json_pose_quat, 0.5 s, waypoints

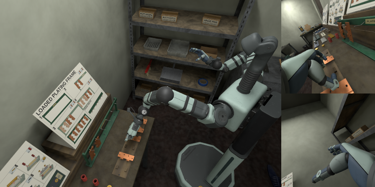R 479 -177 335, 38 91 17, 83 -41 37, 81, tips 13 -10 103, 18 89 104, 3 90 105, -11 90 102. L 424 533 85, 30 29 -91, 54 -83 -9, 32, tips 13 -8 92, 13 -70 92, 5 -36 62, -8 -34 55. Base. Camera -70 869 1103, 50 -47 -73, -68 -73 -1
{"right": {"position": [0.479, -0.177, 0.335], "rotation": [0.296, -0.456, -0.453, -0.707], "gripper": 0.081, "thumb": [0.013, -0.010, 0.103], "index": [0.018, 0.089, 0.104], "middle": [0.003, 0.090, 0.105], "ring": [-0.011, 0.090, 0.102]}, "left": {"position": [0.424, 0.533, 0.085], "rotation": [0.102, -0.939, -0.270, -0.188], "gripper": 0.032, "thumb": [0.013, -0.008, 0.092], "index": [0.013, -0.070, 0.092], "middle": [0.005, -0.036, 0.062], "ring": [-0.008, -0.034, 0.055]}, "base": [0.000, 0.000, 0.000]}

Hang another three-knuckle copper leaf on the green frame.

{"right": {"position": [0.480, -0.176, 0.335], "rotation": [0.296, -0.456, -0.453, -0.706]}, "left": {"position": [0.420, 0.490, 0.037], "rotation": [0.006, -0.966, -0.259, -0.014], "gripper": 0.033, "index": [0.013, -0.070, 0.091]}}
